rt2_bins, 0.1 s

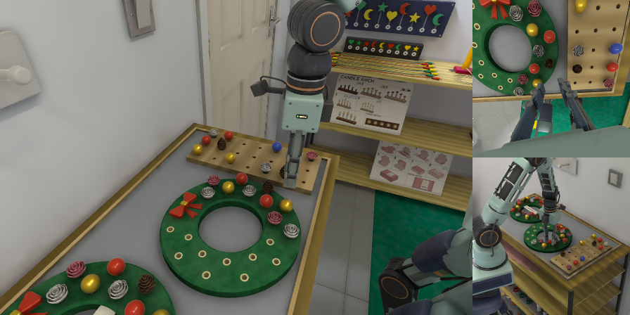R 382 177 106, 0 0 -100, 51 -86 0, 35. Base. Camera 173 592 471, 53 -61 -59, -75 -66 1

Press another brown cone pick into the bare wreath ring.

0 137 115 127 127 128 133 191 128 128 128
